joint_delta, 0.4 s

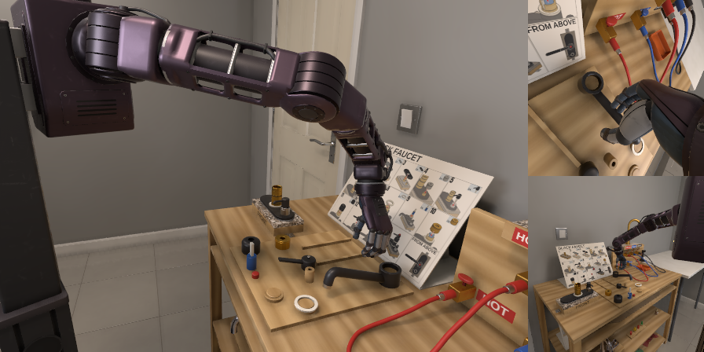R joints 79 52 -116 64 86 -68 114, 482 -405 109, -5 38 -92, -17 -92 -36, 36, tips 13 15 104, 18 63 105, 3 64 105, -11 64 103, -23 66 92. Torso joints 844. Base. Camera -127 -720 474, 64 70 -31, 74 -67 3

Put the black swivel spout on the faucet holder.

R416457542292595481477501t500500500i500500500m500500500r500500500l500500500 B500500500
